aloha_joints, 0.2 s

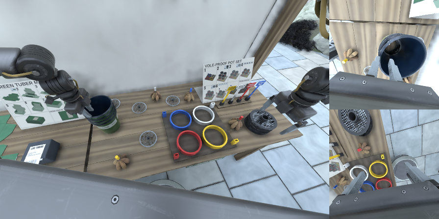R joints 124 -8 131 115 45 17 58, 461 -409 316, 0 0 -100, -94 -35 0, 110. L joints 119 65 -130 125 -70 -3 66, 414 432 266, 10 2 -100, 98 17 10, 26. Torso joints 824. Base. Camera 123 11 751, 60 9 -80, 14 -99 0
[2.073, 1.138, -2.262, 2.180, -1.227, -0.053, 1.149, 0.23, 2.173, -0.143, 2.293, 2.014, 0.784, 0.299, 1.019, 1.00, 0.824, 0.000, 0.000, 0.000]

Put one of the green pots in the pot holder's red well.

[2.018, 1.140, -2.268, 2.187, -1.192, -0.104, 1.152, 0.23, 2.173, -0.143, 2.293, 2.014, 0.784, 0.299, 1.019, 1.00, 0.823, 0.000, 0.000, 0.000]
